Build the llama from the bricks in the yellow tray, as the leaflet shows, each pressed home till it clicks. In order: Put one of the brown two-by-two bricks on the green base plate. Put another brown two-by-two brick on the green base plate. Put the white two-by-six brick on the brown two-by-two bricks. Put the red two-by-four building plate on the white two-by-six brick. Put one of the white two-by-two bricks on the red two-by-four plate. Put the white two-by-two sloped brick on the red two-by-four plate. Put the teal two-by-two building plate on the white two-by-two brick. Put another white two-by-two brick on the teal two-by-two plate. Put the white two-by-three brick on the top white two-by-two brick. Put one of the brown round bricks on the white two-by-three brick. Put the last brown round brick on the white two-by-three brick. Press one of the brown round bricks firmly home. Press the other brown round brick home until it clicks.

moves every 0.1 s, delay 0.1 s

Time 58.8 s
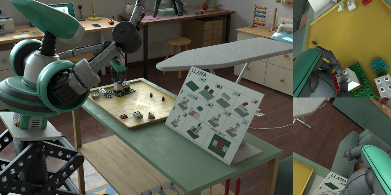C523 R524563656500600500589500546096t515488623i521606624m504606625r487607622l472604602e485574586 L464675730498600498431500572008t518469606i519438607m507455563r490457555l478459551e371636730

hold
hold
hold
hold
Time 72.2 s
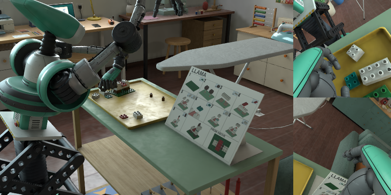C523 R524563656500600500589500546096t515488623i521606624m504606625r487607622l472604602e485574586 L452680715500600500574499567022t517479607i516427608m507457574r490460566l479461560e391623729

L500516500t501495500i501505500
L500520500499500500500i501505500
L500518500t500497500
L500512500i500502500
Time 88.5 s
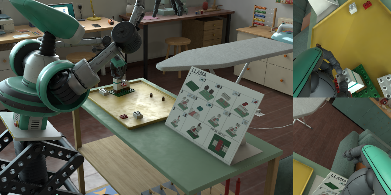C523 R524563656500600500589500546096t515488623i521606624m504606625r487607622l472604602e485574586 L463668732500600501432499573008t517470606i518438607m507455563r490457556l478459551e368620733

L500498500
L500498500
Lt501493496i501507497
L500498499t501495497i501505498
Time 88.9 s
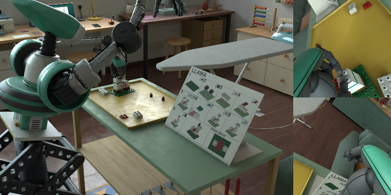C523 R524563656500600500589500546096t515488623i521606624m504606625r487607622l472604602e485574586 L464668732499600500432499573008t517470607i518438608m507455563r490457556l478459551e369620733

Lt501496498i501504499
Lt500496498i501504498m500500501r500500501
Ll501500501
Lt500497498i500503498
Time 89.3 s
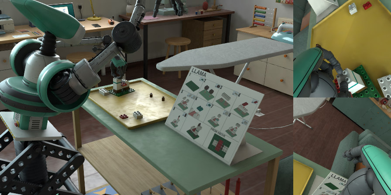C523 R524563656500600500589500546096t515488623i521606624m504606625r487607622l472604602e485574586 L464668731499600501432499573008t518470607i518438608m507455563r490457556l478459551e369619733

L500500500t500499500i500501500l500501500
L500501500t500501500i500499500m500500499r500500499l499500499
L500500500t500502500
L500497499t500503500i500498500
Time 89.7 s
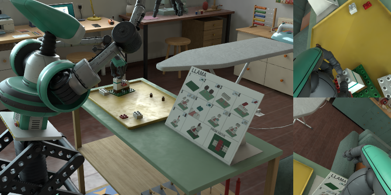C523 R524563656500600500589500546096t515488623i521606624m504606625r487607622l472604602e485574586 L464668731499600501432499573009t518470607i518438608m507455564r490457557l478459552e369619733

L501488496500498500500t500503500i500496500m500501503r500501502l501500501e499493500
L503481490500496500500m500500506r500503504l501500503
L509485477500490499500m500500506r500502506l501501504
L513497465500484500500t500500499m499500506r500501504l501502506
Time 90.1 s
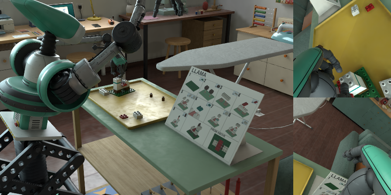C523 R524563656500600500589500546096t515488623i521606624m504606625r487607622l472604602e485574586 L464664730499600501430499571013t518473607i518434608m507456566r490459558l478459552e368617733

L516506459500480500500m499501505
L517509458500480499500i499500500r500500502l501501503
L517510458500480499500m500500502r500500502l500500502e506496500
L516510458500480499500r500500502e511495500
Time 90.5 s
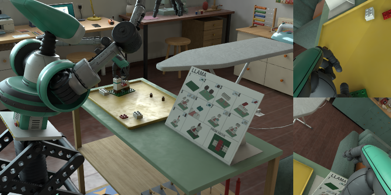C523 R524563656500600500589500546096t515488623i521606624m504606625r487607622l472604602e485574586 L470665714499600500415499552013t518473606i518434608m506457573r490460563l479461558e367617733

L516510458500479499500r500500502e516495500
L516511458500479499500
L517511459500480499500
L517510459500480499500
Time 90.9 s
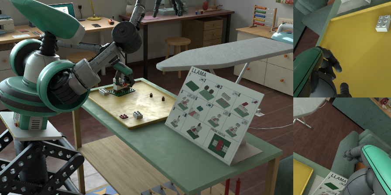C523 R524563656500600500589500546096t515488623i521606624m504606625r487607622l472604602e485574586 L476669697499600500403499526014t518473606i517433608m506456574r490460566l478461560e374615733

L517510458500480499500
L516510458500479499500
L516511458500479499500e547503486
L517510459500480500500
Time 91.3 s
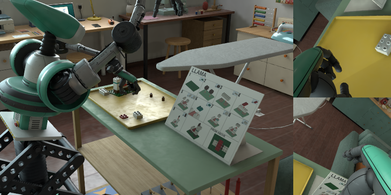C523 R524563656500600500589500546096t515488623i521606624m504606625r487607622l472604602e485574586 L483673680499600500400499499014t518473606i517433608m506456574r490460566l478461560e389617730

L517510459500480500500
L516510459500480499500
L514509462500482499500
L512507469500485499500e536505473
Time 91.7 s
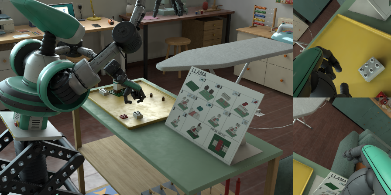C523 R524563656500600500589500546096t515488623i521606624m504606625r487607622l472604602e485574586 L489678663499600500404499471014t518473606i517433608m506456574r490460566l478461560e409619721

L507505482500491500500
hold
L500500500
hold
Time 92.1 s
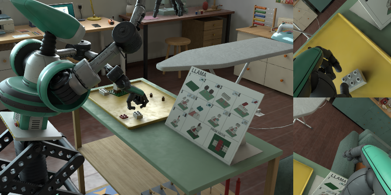C523 R524563656500600500589500546096t515488623i521606624m504606625r487607622l472604602e485574586 L492680655499600500410499457014t518473606i517433608m506456574r490460566l478461560e419621713

hold
L498505500
L497510500
L497513500
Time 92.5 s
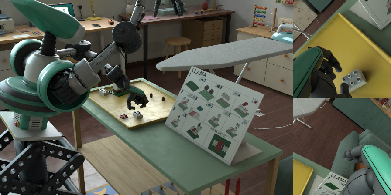C523 R524563656500600500589500546096t515488623i521606624m504606625r487607622l472604602e485574586 L492681655499600500409500458014t518473606i517433608m506456574r490460566l478461560e419621713

L499511500
L500508500
hold
hold
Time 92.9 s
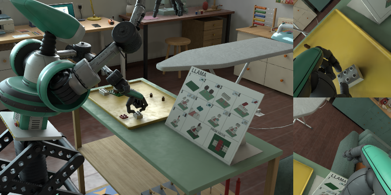C523 R524563656500600500589500546096t515488623i521606624m504606625r487607622l472604602e485574586 L491685655499600500409499458014t518473606i517433608m506456574r490460566l478461560e418624713

hold
Lt500495500i501505500
L500500500
Li501505500
Lt500501500i500501499
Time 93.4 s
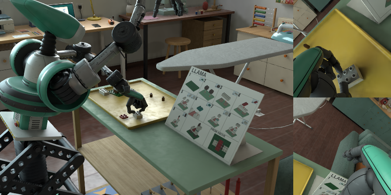C523 R524563656500600500589500546096t515488623i521606624m504606625r487607622l472604602e485574586 L491686655499600500409500458009t518470606i518437608m506456574r490460566l478461560e418624713

Lt500499498i500503498m500500499r500500499l501500499
Lt500496497i500505497m500500497r500500497l501500497
L500498500t500495498i501506498
L500496500t500494498i501507497m500500497r500500497l501500497
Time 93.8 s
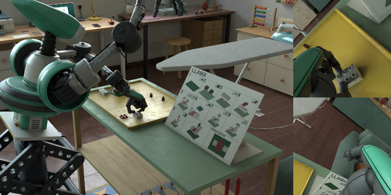C523 R524563656500600500589500546096t515488623i521606624m504606625r487607622l472604602e485574586 L492686655499600500409500458008t518470606i518438607m506456573r490460565l479461559e418624713

L499491501500501500500t500494498i501508497m500500497r500500497
L498483504500503500500t500493497m500500497l500500498
L494477514500508500500i502508496m500500497r500500497l500500498e484485514
L488476528500514500500e467483525
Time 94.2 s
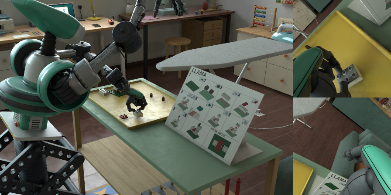C523 R524563656500600500589500546096t515488623i521606624m504606625r487607622l472604602e485574586 L491682655499600500409500459008t518470607i518438608m506456569r490460561l479461555e418622714

L484478539500518500500t501492497i502509496m500500497r500499497l500499498e453485531
L482482544500519500500m500500497l500499498e447490529
L482485545500520500500t500492496m500500497l500499498e445493525
L482486545500520501500m500499498r499499499e447494519
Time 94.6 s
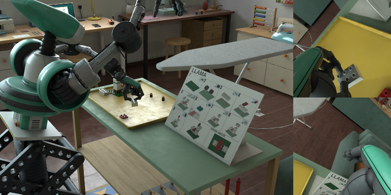C523 R524563656500600500589500547096t515488623i521606624m504606625r487607622l472604602e485574586 L487674667500600500403500477008t518470607i518438608m506456566r490460558l479460553e401616726

L482486545500520501500i501509495l500499499e449495514
L482485545500520501500
L482486545500520500500r500498499
L483485545500521500500
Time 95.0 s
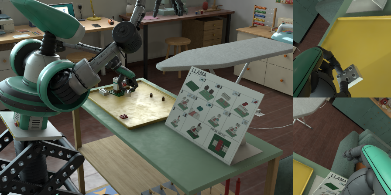C523 R524563656500600500589500546096t515488623i521606624m504606625r487607622l472604602e485574586 L479668688499600501400499509008t518470607i518438608m506455563r490459557l478459551e380614732

L482486545500521501500
L482486544501521501500
L482486544501520501500
L482485544500520500500
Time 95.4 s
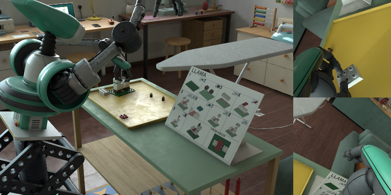C523 R524563656500600500589500546096t515488623i521606624m504606625r487607622l472604602e485574586 L473662707500600501407500536008t518470607i518438608m506455563r490457556l478458551e368615733

L482487545500520500500
L483489544500520501500e501498500
L486497536500518501500e505498500
L491508523500514501500
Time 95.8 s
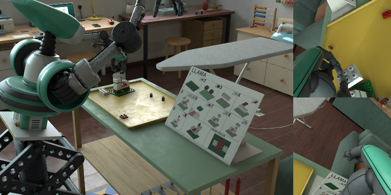C523 R524563656500600500589500546096t515488623i521606624m504606625r487607622l472604602e485574586 L467657723501600501418500557008t518470607i518438608m506455563r490457556l478458551e365615733

L496512511501509501500
L499508504
L500502501500501500500
L499500499500500500500
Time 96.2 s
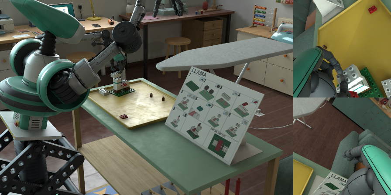C523 R524563656500600500589500546096t515488623i521606624m504606625r487607622l472604602e485574586 L464660732500600501429499571008t518470607i518438608m506455563r490457556l478458551e367616733

hold
L500499500
L500501500500501500500
L500503499499503500500
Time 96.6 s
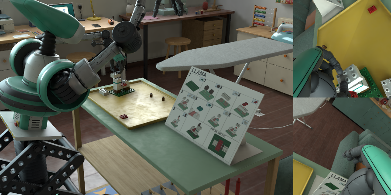C523 R524563656500600500589500546096t515488623i521606624m504606625r487607622l472604602e485574586 L463660732500600501429499571008t518470607i518438608m506455563r490457556l478458551e367616733

L500504499499504500500
L500503500
L500503500
hold
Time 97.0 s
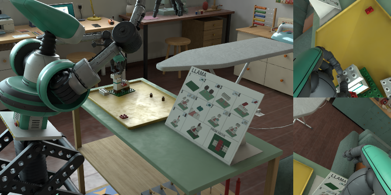C523 R524563656500600500589500546096t515488623i521606624m504606625r487607622l472604602e485574586 L463661732500600500432500573008t518470607i518438608m506455563r490457556l478458551e368617733

L500503499
L500504500
L500505500
L500507500
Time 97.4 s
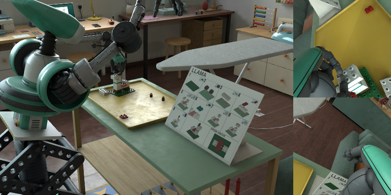C523 R524563656500600500589500546096t515488623i521606624m504606625r487607622l472604602e485574586 L464662731500600500432500573008t518469607i518438608m506455563r490457556l478458551e368617733

L500509500
L500511500
L500511500
hold
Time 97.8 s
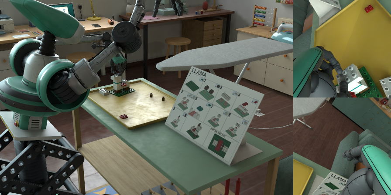C523 R524563656500600500589500546096t515488623i521606624m504606625r487607622l472604602e485574586 L464663732501600501432500573008t518469606i518438608m506455563r490457556l478458551e368618733

L500507500
L500504500
L500500500
L500498500
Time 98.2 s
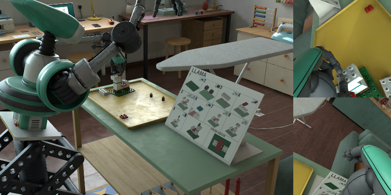C523 R524563656500600500589500546096t515488623i521606624m504606625r487607622l472604602e485574586 L463663732500600500432500573008t518469606i518438607m506455563r490457556l478458551e368618733

L500497500
hold
L500497499
hold
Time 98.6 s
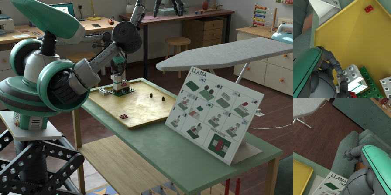C523 R524563656500600500589500546096t515488623i521606624m504606625r487607622l472604602e485574586 L464663732500600500432500573008t518469607i518438608m506455563r490457556l478458551e368618733

hold
hold
L500500500t500494497i501507497
L500501500t500498499i500502499
L499500500t500501500i500499500
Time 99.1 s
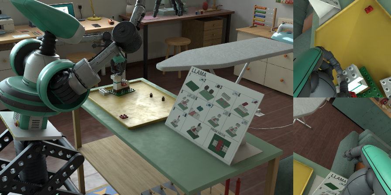C523 R524563656500600500589500546096t515488623i521606624m504606625r487607622l472604602e485574586 L464663731500600500432500573008t518469607i518438608m506455563r490457556l478458551e368617733

L500497500t500502500
L504488498t500503500i500498500
L511483496500499500500t500504500i500495500m500501502r500501502l500501501
L527493492500498500500t500502500m500501506r500502504
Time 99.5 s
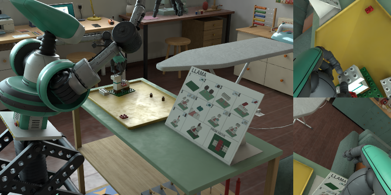C523 R524563656500600500589500546096t515488623i521606624m504606625r487607622l472604602e485574586 L464661731500600500432500573010t518471607i518437608m506455563r490457556l478458551e369617733

L541510489500497500500m500502507r500501503l501502505e535499498
L549522486500497500500m500500506r500501506l501501504
L550525486501496500500m500500505
L550527486501496500500r500501505l500500502
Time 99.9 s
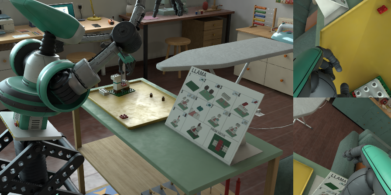C523 R524563656500600500589500546096t515488623i521606624m504606625r487607622l472604602e485574586 L478663727500600500430500571014t518474607i518433608m506457570r490459561l479461555e382617732

L549526486501496499500m500500502r500500502
L549526486500496499500r500500502l500500502
L547525487500496499500
L540522489501497499500m500500501l500500502e539507478
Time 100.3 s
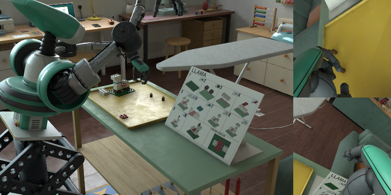C523 R524563656500600500589500546096t515488623i521606624m504606625r487607622l472604602e485574586 L498673721499600501426499567014t518474607i518433608m506457574r490460565l478461557e400621726

L530517491501497499500
L517509495
hold
L501500501l501500500
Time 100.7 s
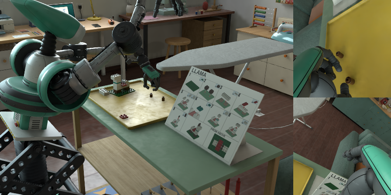C523 R524563656500600500589500546096t515488623i521606624m504606625r487607622l472604602e485574586 L511680717499600501424499564014t518473607i518433608m506457574r490460566l478461559e413624718

hold
R500500500
L500501500
L500508501
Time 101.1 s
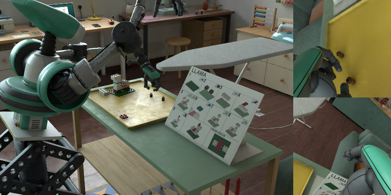C523 R524563656500600500589500546096t515488623i521606624m504606625r487607622l472604602e485574586 L511680717500600501423499564014t518473607i518433608m506457574r490460566l479461559e413624718

L500516501500501499500
L500519501
L500518501
L500511500
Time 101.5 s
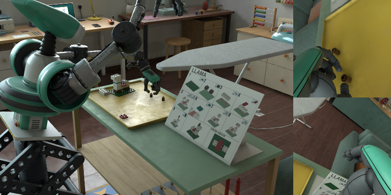C523 R524563656500600500589500546096t515488623i521606624m504606625r487607622l472604602e485574586 L511686718501600501424500565014t518473607i518433608m506457574r490460566l479461559e414627717

L500506499
hold
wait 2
Lt500495500i500506500
hold
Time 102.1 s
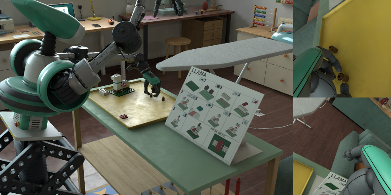C523 R524563656500600500589500546096t515488623i521606624m504606625r487607622l472604602e485574586 L511689718501600501424500565014t518473607i518433608m506457574r490460566l479461559e414628716

Li500506500
Li501506499
Lt500499499i501506499
Lt500500499i500501499
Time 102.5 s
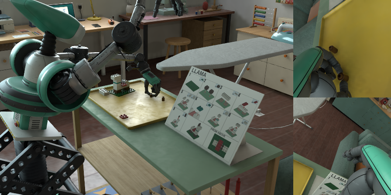C523 R524563656500600500589500546096t515488623i521606624m504606625r487607622l472604602e485574586 L511689718501600501424500565006t518469607i518440608m506457574r490460566l479461559e414628716

Lt500497498i500503498m500500499r500500499
Lt501492496i502507496m500500497r500500497l500500497
Lt501489495i502511494
Lt501491495m500500497r500500497
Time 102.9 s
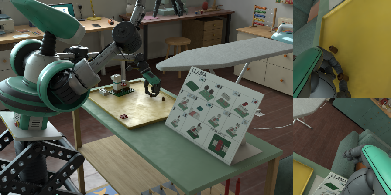C523 R524563656500600500589500546096t515488623i521606624m504606625r487607622l472604602e485574586 L511689718501600501424500565003t518467606i519441608m506457573r490460565l479461558e414628716

L499499500t501489495i502513494m500500497r500500497l501499498
L499497500m500500497r500500497l501499498
L498491500i503513493m500500497r500500497l500499498
L497482501m500500497r500500497l500500498
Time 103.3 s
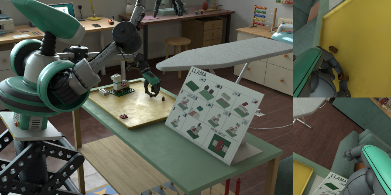C523 R524563656500600500589500546096t515488623i521606624m504606625r487607622l472604602e485574586 L511689718501600501424500565003t518467606i518442608m506457570r490460562l479460555e414628716

L488474504
L473469509500501501500t502489494i497513492m500500497r500499498l500499498e472483521
L461467513500502501500e461482525
L455469515500503500500e456484523
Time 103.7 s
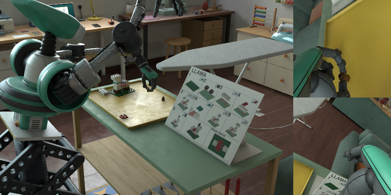C523 R524563656500600500589500546096t515488623i521606624m504606625r487607622l472604602e485574586 L506679720501600502424500565002t517467607i525443609m506457566r490460558l479459553e408624722

L453471515500503500500t504488493i495513491m500499498r499499499l500500499
L452472515
L453472515499502501500
L453472516499503501500i501513492m500499500r500499499
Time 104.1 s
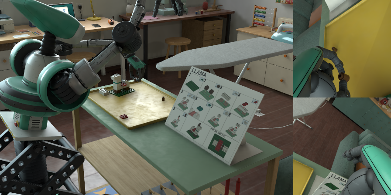C523 R524563656500600500589500546096t515488623i521606624m504606625r487607622l472604602e485574586 L488667726501600502426500568003t518467607i520442609m506456563r490458557l478459551e389618730

L453474515
L455476514500502501500
L463487512500502501500e473494502
L477501508t501489494
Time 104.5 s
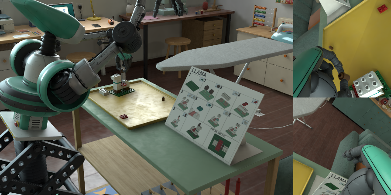C523 R524563656500600500589500546096t515488623i521606624m504606625r487607622l472604602e485574586 L470657732501600502428500570004t520467606i520442609m506455563r490458556l478459551e373616733

L489510504499502501500
hold
hold
hold
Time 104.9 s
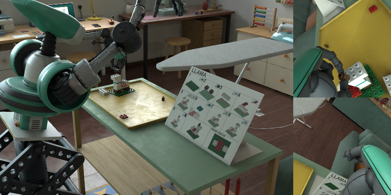C523 R524563656500600500589500546096t515488623i521606624m504606625r487607622l472604602e485574586 L463658735500600501430500571004t520467606i521442609m506455563r490458556l478459551e368616733

hold
hold
L502503500499499498500
L503506501499499495500
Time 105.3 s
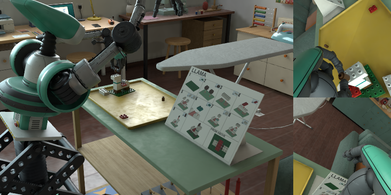C523 R524563656500600500589500546096t515488623i521606624m504606625r487607622l472604602e485574586 L463658735500600501430499571004t520467606i521442609m506455563r490458556l478459551e368616733

L502506501
L500504501499500498500
L500503500
L500502500
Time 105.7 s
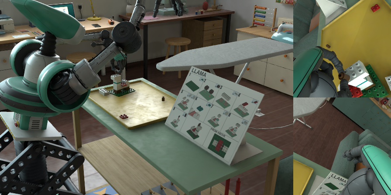C523 R524563656500600500589500546096t515488623i521606624m504606625r487607622l472604602e485574586 L464660735505600500429503571004t520467606i521442609m506455563r490458556l478459551e367617733

L500503500
L500505500
L500506500
L500508500
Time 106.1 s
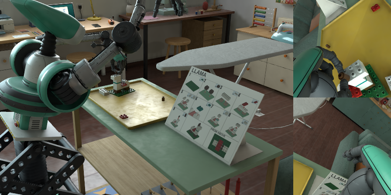C523 R524563656500600500589500546096t515488623i521606624m504606625r487607622l472604602e485574586 L465661735505600499429504571004t520467606i521442609m506455563r490458556l478459551e367617733

hold
hold
L500502500
L500499500
